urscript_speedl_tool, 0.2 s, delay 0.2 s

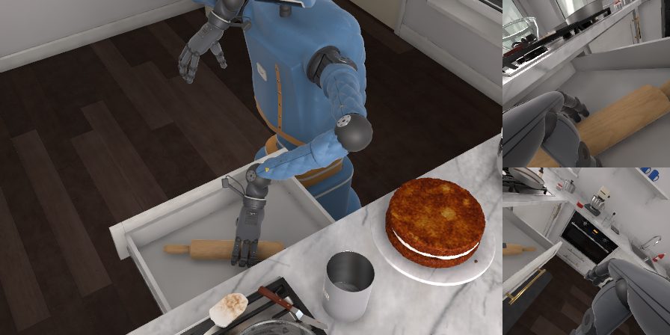R -149 926 1267, -1 100 0, -85 -1 -52, 96, tips 17 -13 122, 29 106 123, 6 107 125, -18 107 121. L -58 1256 871, -20 98 -7, 4 8 100, 80, tips 17 2 124, 28 -94 125, 6 -95 125, -17 -95 121. Camera 1291, -1 73 69, 100 2 0

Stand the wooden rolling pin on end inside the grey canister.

speedl(in_tool([0.000, 0.000, 0.000, 0.00, 0.00, 0.00]), a=5) # right
rq_move(0) # right
set_thumb([0.000, 0.000, 0.000]) # right
set_index([0.000, 0.000, 0.000]) # right
set_middle([0.000, 0.000, 0.000]) # right
set_ring([0.000, 0.000, 0.000]) # right
speedl(in_tool([0.003, -0.003, 0.000, 0.02, 0.00, 0.01]), a=5) # left
rq_move(65) # left
set_thumb([-0.004, -0.013, -0.002]) # left
set_index([0.000, -0.001, 0.000]) # left
set_middle([0.000, 0.004, 0.000]) # left
set_ring([0.002, 0.006, 0.000]) # left
